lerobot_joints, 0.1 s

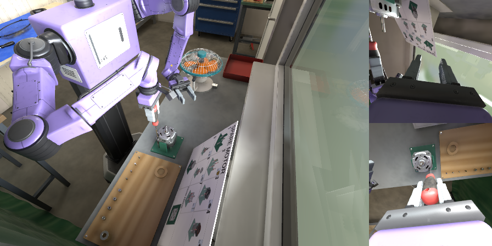R joints 74 48 106 125 -53 -124 -72, 391 -128 226, 0 0 -100, 19 -98 0, 33. L joints 112 -6 8 128 -70 122 -54, 444 68 174, 80 -60 -6, 60 80 -1, 46. Torso joints 827. Base. Camera 721 -513 755, -29 58 -76, 89 46 1
{"right_j1.pos": 73.7, "right_j2.pos": 47.5, "right_j3.pos": 106.3, "right_j4.pos": 125.2, "right_j5.pos": -53.5, "right_j6.pos": -123.7, "right_j7.pos": -72.4, "right_grip.pos": 35, "left_j1.pos": 112.1, "left_j2.pos": -6.0, "left_j3.pos": 8.1, "left_j4.pos": 128.4, "left_j5.pos": -70.0, "left_j6.pos": 122.2, "left_j7.pos": -54.0, "left_grip.pos": 49, "t1.pos": 827.1, "forward.pos": 0.0, "left.pos": 0.0, "turn_left.pos": 0.0}

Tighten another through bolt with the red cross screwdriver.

{"right_j1.pos": 79.1, "right_j2.pos": 48.2, "right_j3.pos": 100.8, "right_j4.pos": 125.1, "right_j5.pos": -54.3, "right_j6.pos": -118.6, "right_j7.pos": -38.0, "right_grip.pos": 0, "left_j1.pos": 112.0, "left_j2.pos": -6.0, "left_j3.pos": 8.1, "left_j4.pos": 128.3, "left_j5.pos": -70.0, "left_j6.pos": 122.1, "left_j7.pos": -53.9, "left_grip.pos": 49, "t1.pos": 827.2, "forward.pos": 0.1, "left.pos": 0.0, "turn_left.pos": 0.0}
